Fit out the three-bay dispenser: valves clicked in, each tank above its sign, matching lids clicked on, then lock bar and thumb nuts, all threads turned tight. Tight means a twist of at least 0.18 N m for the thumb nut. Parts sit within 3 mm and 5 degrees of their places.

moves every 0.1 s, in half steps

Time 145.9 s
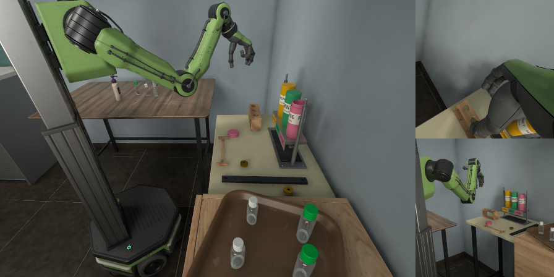C533 R533557488500600500592500540065t515507624i523587625m506586625r490540566e472564451

hold
hold
hold
R495520488500504500500
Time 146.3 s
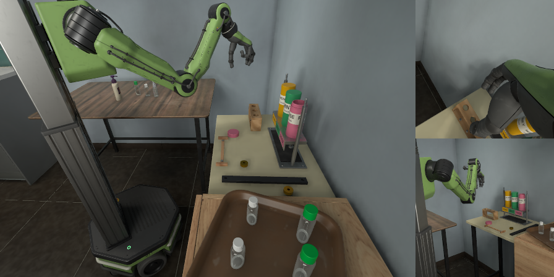C533 R532558488500600500592500539065t515507624i523587625m506586625r490540566e472564451

R492542472500510500500
R488564458500514500500
R486574450500516500500
R485582447500518500500
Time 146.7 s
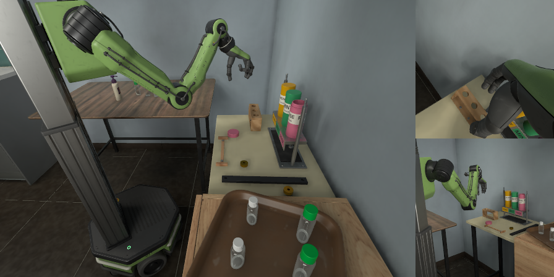C533 R530571479500600500595500530065t515507624i523587625m506586625r490540566e467573442

R483582447500518500500
R483582447500518500500
R484584445500518500500
R486584445500518500500
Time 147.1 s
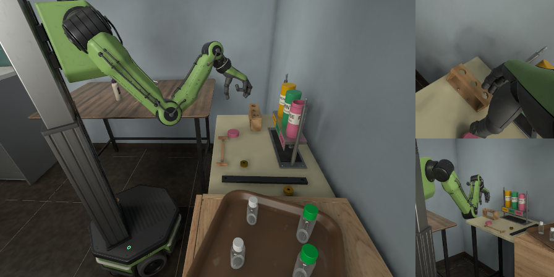C533 R526589467500600500599500517065t515507624i523587625m506586625r490540566e457583429

R486582445500516500500
R483582447500514500500
R483582447500514500500
R486572452500512500500
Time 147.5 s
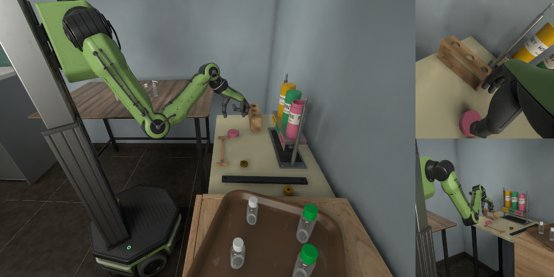C533 R523606456500600500600500506065t515507624i523587625m506586625r490540566e447589415

R488556463500508500500
R494532479500504500500
hold
hold
